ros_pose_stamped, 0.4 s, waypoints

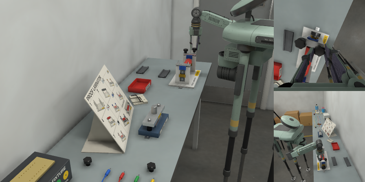R 582 -225 198, 0 0 -100, -79 -61 0, 32. Base. Camera -362 1529 735, 59 -69 -41, -77 -64 -3
pose: {position: {x: 0.5822, y: -0.2246, z: 0.1985}, orientation: {x: 0.898, y: -0.440, z: 0.001, w: 0.000}}
gripper: {position: 0.0317}
base: {forward: 0.0000, left: 0.0000, turn_left: 0.000}

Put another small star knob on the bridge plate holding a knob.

pose: {position: {x: 0.5823, y: -0.2250, z: 0.1905}, orientation: {x: 0.787, y: -0.617, z: -0.002, w: -0.002}}
gripper: {position: 0.0244}
base: {forward: 0.0000, left: -0.0001, turn_left: 0.000}
